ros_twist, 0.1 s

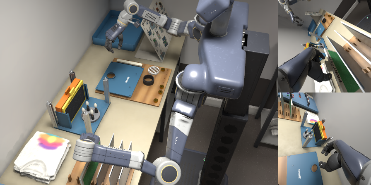R 533 -183 1083, 0 0 -100, 66 75 0, 27, tips 15 25 125, 24 67 125, 6 68 125, -10 40 66, -22 39 60. L 446 400 993, 31 1 -95, -3 100 0, 38, tips 15 -10 125, 15 -83 126, 6 -43 74, -10 -40 66, -22 -39 59. Base. Camera 54 992 2055, 20 -67 -72, -96 -28 0

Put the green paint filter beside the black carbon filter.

right_twist: {linear: {x: 0.000, y: 0.000, z: 0.000}, angular: {x: 0.00, y: 0.00, z: 0.00}}
right_gripper: {position: 0.027}
right_thumb: {thumb_x: 0.000, thumb_y: 0.000, thumb_z: 0.000}
right_index: {index_x: 0.000, index_y: 0.000, index_z: 0.000}
right_middle: {middle_x: 0.000, middle_y: 0.000, middle_z: 0.000}
right_ring: {ring_x: 0.000, ring_y: 0.000, ring_z: 0.000}
right_little: {little_x: 0.000, little_y: 0.000, little_z: 0.000}
left_twist: {linear: {x: 0.000, y: 0.003, z: -0.027}, angular: {x: 0.00, y: 0.00, z: 0.00}}
left_gripper: {position: 0.038}
left_thumb: {thumb_x: 0.000, thumb_y: 0.000, thumb_z: 0.000}
left_index: {index_x: 0.000, index_y: 0.000, index_z: 0.000}
left_middle: {middle_x: 0.000, middle_y: 0.000, middle_z: 0.000}
left_ring: {ring_x: 0.000, ring_y: 0.000, ring_z: 0.000}
left_little: {little_x: 0.000, little_y: 0.000, little_z: 0.000}
cmd_vel: {linear: {x: 0.000, y: 0.000}, angular: {z: 0.00}}
